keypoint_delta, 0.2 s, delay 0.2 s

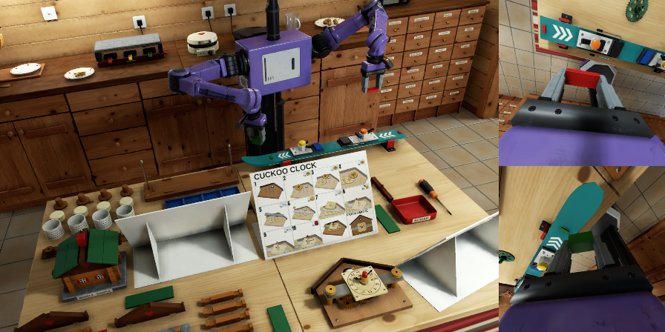R -25 919 1541, 9 98 19, -89 0 46, 43. L 482 793 1694, 0 100 0, -95 0 -30, 57. Base. Camera 1078, -4 57 82, 100 6 0

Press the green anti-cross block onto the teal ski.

R497501499492499505510499496 L497500498510500503491499497 B501500552
